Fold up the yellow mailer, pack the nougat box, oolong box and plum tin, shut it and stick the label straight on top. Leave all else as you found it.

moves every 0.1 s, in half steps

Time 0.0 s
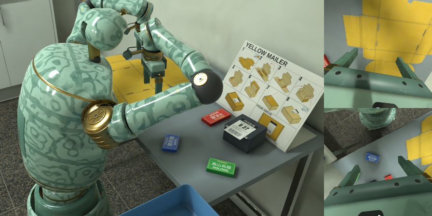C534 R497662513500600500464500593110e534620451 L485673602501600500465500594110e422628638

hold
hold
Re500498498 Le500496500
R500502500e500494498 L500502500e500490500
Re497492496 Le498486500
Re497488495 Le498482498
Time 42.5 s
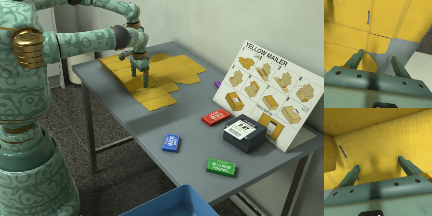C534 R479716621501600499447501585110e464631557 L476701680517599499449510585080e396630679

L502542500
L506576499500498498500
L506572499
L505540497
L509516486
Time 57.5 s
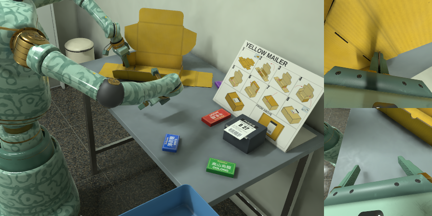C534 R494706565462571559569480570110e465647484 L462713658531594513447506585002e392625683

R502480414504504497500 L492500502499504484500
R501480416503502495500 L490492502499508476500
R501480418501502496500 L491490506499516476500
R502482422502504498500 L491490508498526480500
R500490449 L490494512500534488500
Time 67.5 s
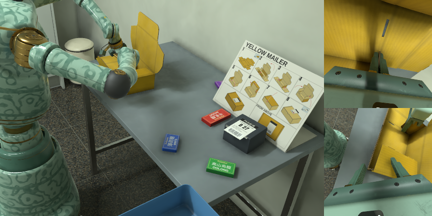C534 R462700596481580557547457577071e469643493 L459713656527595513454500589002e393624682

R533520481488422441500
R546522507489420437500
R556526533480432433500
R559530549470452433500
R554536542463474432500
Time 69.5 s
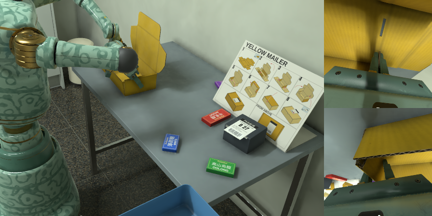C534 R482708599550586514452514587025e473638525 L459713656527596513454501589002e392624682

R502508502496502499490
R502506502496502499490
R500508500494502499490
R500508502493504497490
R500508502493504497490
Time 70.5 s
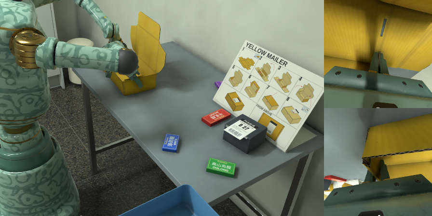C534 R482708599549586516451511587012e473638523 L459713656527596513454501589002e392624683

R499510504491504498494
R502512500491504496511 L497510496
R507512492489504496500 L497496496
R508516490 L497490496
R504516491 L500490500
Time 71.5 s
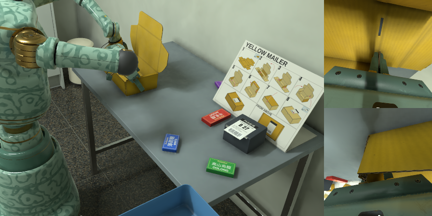C534 R483712598550586512453515587024e473640525 L459712656525596513454500589002e392623682

hold
hold
hold
R500522502
R498526502
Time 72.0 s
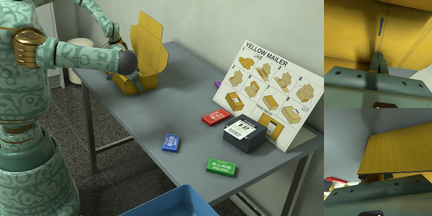C534 R483712598549587511452515587024e473640525 L459712656525596513454500589002e392623682

R498528502
hold
R500528502
hold
hold
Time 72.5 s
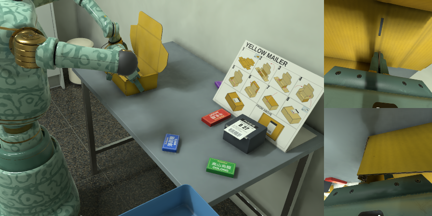C534 R482713598548587511452515586024e473641525 L459712656525596513454500589002e393623682

hold
hold
hold
hold
R502512502503496493500 L502506500
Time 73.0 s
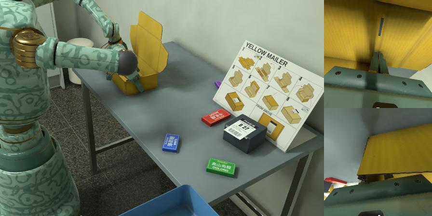C534 R482713598548587511452515586024e473641525 L459712656525596514454500589002e392623682

R503498504503490493500 L502512500
R505496503 L500516500
R502498502503496493500 L498516500
hold
L498516500
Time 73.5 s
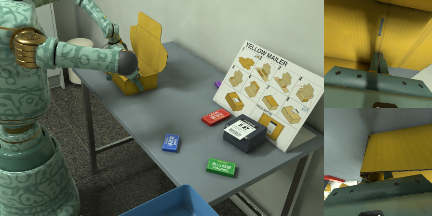C534 R482712598549586514448516584023e473640524 L459713656527596513454501589002e392624683

hold
hold
R500504500502500500490
R500504500502500500490
R498504502500498500490
R500504502500500498492
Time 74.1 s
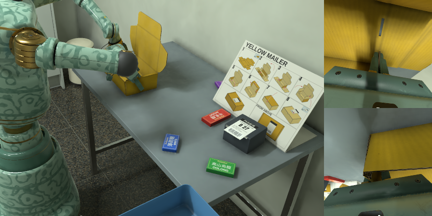C534 R482711598548586516448514584015e473640523 L459713656527596513454501589002e392624683

R500504502497500496493
R502506502493500495493
R502506502492500493493
R502508502491502494494
hold
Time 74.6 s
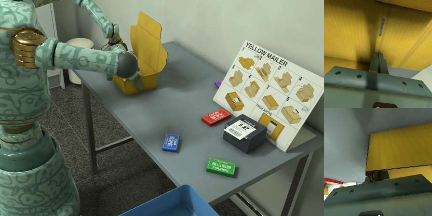C534 R482711598546587519447509584011e473641521 L459713656527596513454501589002e392624683

hold
hold
hold
R507506494488502492512 L498516498498500502510
R512506487 L498516498498500502507
R510512488
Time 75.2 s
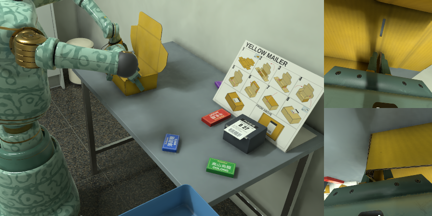C534 R483711598548586516448513584024e473640521 L459713656527596512454502589009e392624683

R509518492 L496516503
R505526497
R505530497
R505530497
hold
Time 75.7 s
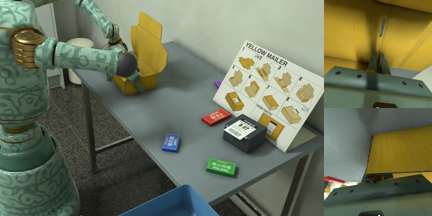C534 R483712597547587515448514584024e473641522 L459713656527596512454502589009e392624683

hold
hold
hold
R508524498501500494500
hold
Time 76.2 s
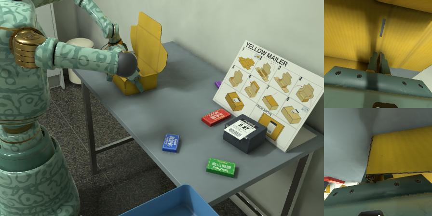C534 R483713597547587514448515584024e473641523 L459713656527596512454502589009e392624683

hold
hold
hold
hold
hold
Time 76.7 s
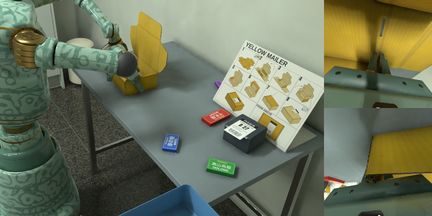C534 R483713597547587514448515584023e473641523 L459713656527596512454502589009e392624683

L498514502
R504514499 L498504502
R502506500e500498502 L498492502
R502504500 L498490502
hold
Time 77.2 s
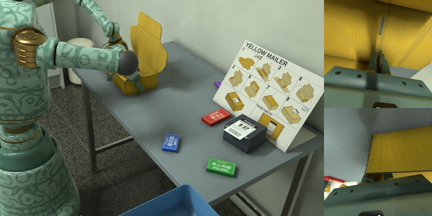C534 R483712597548587514448515584023e473640523 L459712656526596512454502589008e392623683

hold
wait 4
L502502500
hold
hold
hold
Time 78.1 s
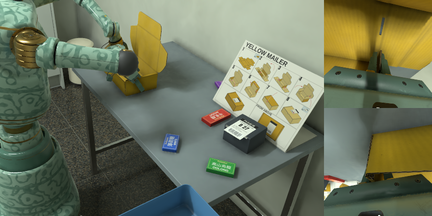C534 R483712597549586514448515584023e473640523 L459712656526596512454501589008e392623683

L500502498500500500492
hold
hold
hold
hold
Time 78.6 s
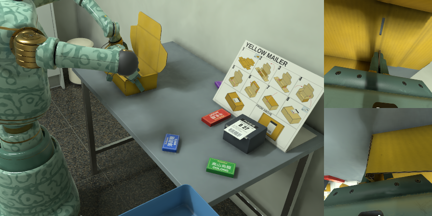C534 R483712597549586514448515584023e473640523 L459712656526596512454501589002e392623683

hold
L498504500503502495500
L498508498508502488500
L498510498509500486500e491516508
L500510498508500488500e491522508
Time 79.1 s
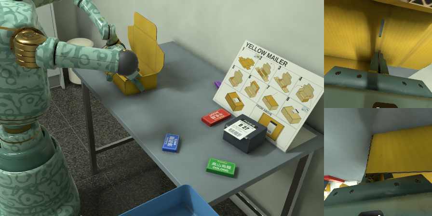C534 R483712597549586514448515584023e473640523 L459713656532593517454500589002e391624684

L500512498505500493500
L500516500
L500518500
hold
hold
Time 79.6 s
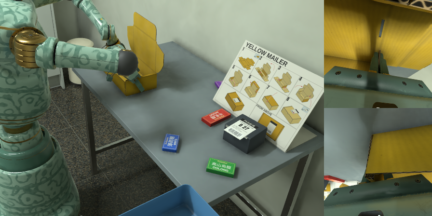C534 R483712597549586514448516584023e473640523 L459713656533593517454500589002e391626684

R502514498
R504518497
R505524497
R505528497
R505528497
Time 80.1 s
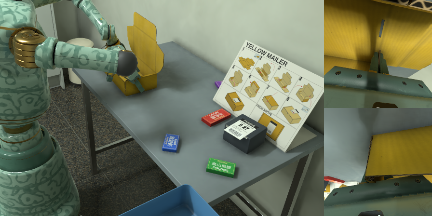C534 R483713597548587514448515584023e473640523 L459713656533593517454500589002e391626684

hold
hold
hold
R508528498
R506530501
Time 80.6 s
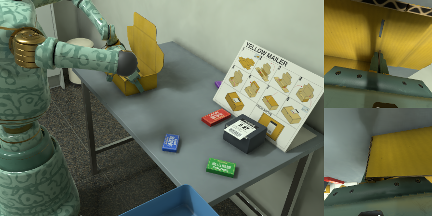C534 R482713597547587514448515584023e473640523 L459713656533593517454500589002e391626684

hold
hold
R506514507515502501477 L502510498503502493540
R505500513526502507500 L502498498503502493540
R506496511523502503500 L502474502503500495540
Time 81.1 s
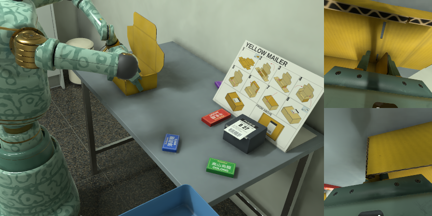C534 R482713599540589523448502585009e473641519 L459713655534592517454501589042e390626684

L499442506502500500538
L482410500498506511500
L460398496493514526500
L440406496492526530500
L419424503496534527500
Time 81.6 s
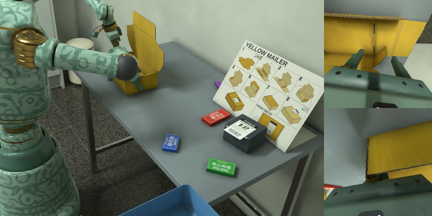C534 R483712599543587524448502585009e473642518 L449690655521597510467497594080e383611687

L398456509502542520500
L388488513507548513500
L393524514506546507500
L409552513505540505500
L444584508503524505500
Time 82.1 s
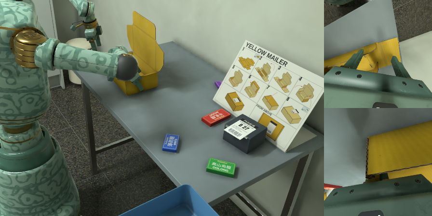C534 R483712599543587524448502585009e473642518 L424693659517598508505491599080e363612697

L484598503503512504500
L527570513505526503500
L558526523507548505500
L570502524509560504500
L571500518509564504500
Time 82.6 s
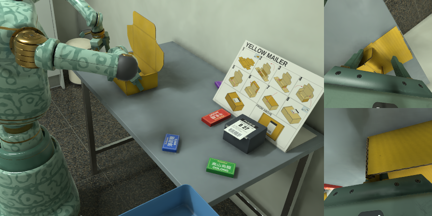C534 R483712599543587524449502586009e473642518 L434705663516598508540486590080e370621696

L569500508511564504500e545504480
L567500496511562504500e552504475
L560498473509558504500
L553500450507550505500
L545500433507536503500
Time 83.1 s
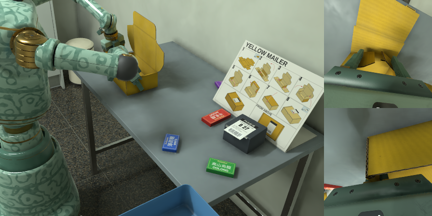C534 R483712599543587524448502586009e473642518 L450705657515599508580483557080e384623689

L542500428504520499500
L540500426502510500500
L537498431500504500500
L523498454
hold
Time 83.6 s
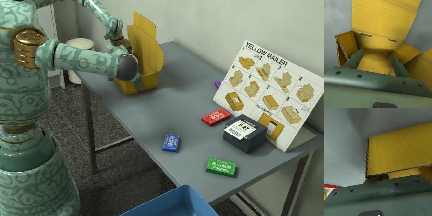C534 R483712599543587524448502586009e473642518 L458705642515598508584483551080e397624678

hold
hold
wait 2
L498498502
hold
hold
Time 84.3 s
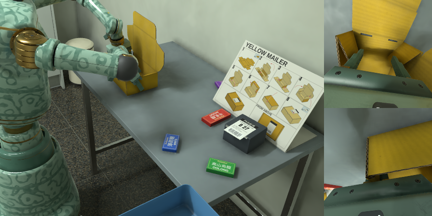C534 R483712599543587524448502585009e473642518 L458705642515598508584483551080e397624678

hold
L500500500500500500530
hold
hold
hold
hold
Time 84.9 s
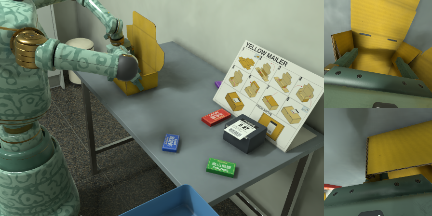C534 R483712599542587525447502585009e473642518 L458705642515599508584483551110e397624678

hold
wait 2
L497452507492486500490
L493408516484470501490
L487402533477454499460e450442535
L477428548473442496460
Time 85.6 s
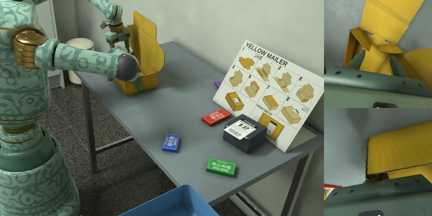C534 R483712599543587524448502585009e473642518 L456689647515599499568490572059e391616683

L468456564467436497475
L462478571462438502500
L457494576458440505500
L455504579457442507500
L454510581457442507500
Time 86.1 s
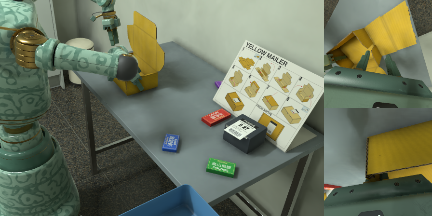C534 R483712599542587524448502585009e473642518 L446686666520594472519524595045e368618697

L454512581457442507500
L454510583457444507500e421526521
L454510583457444507500
L456518585458446505500
L456532585458450503500
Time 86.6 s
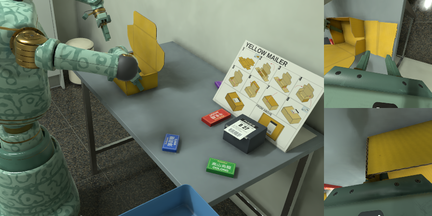C534 R483712599542587524448502585009e473642518 L434689689536579451471560575045e347626702

L462560571465466499500e467556501
L468578554474482495500e487570497
L481558528487494497500e499550496
L494522509496498499500
hold
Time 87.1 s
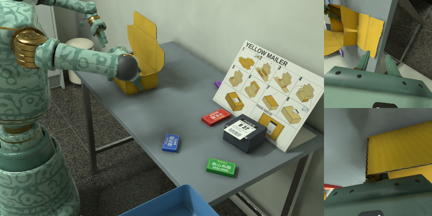C534 R483712599542587524448502585009e473642518 L429702699544570443464572560045e343638702

hold
hold
L500500500
hold
L502500498
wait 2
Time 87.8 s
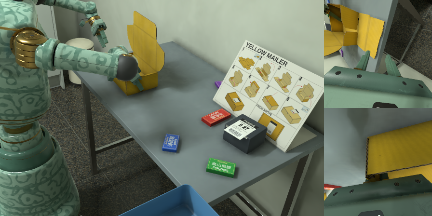C534 R483712599542587524448502585009e473642518 L429702699544570443464571560045e343638702

hold
R502502498511500502500 L502496500
R502502498520500508500 L504494499500502498500
R503502495527500513500
R503502495530500516500 L505500495
